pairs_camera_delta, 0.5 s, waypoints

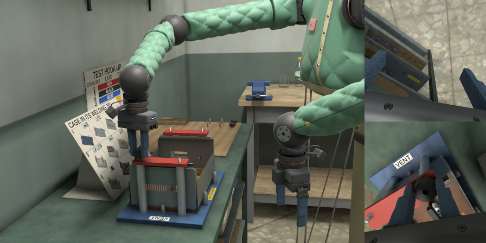R -125 89 1211, 3 97 23, -83 -10 55, 31. L 271 222 1047, 4 97 24, 18 23 -96, 110. Base. Camera 583, -4 -97 -24

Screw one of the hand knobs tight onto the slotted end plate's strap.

R: position x=+0 y=+0 z=+1 rotation rx=+1.6 ry=+44.4 rz=+11.6 grip=-30 | L: position x=+0 y=+0 z=+0 rotation rx=-0.1 ry=+0.0 rz=+0.0 | base forward=+0 left=+0 turn_left=+0.0
